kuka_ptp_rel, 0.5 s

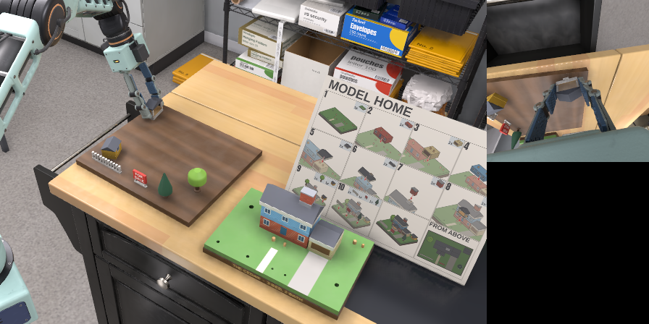R joints -40 61 7 56 -29 71 115, 566 361 44, 20 -32 -93, 86 51 1, 50. Torso joints 420. Base. Camera 53 -676 865, 47 58 -66, 81 -59 6

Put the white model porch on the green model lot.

PTP_REL {A1 0.74, A2 -6.04, A3 0.68, A4 3.94, A5 -0.56, A6 0.19, A7 -5.35}
GRIP(40.6)
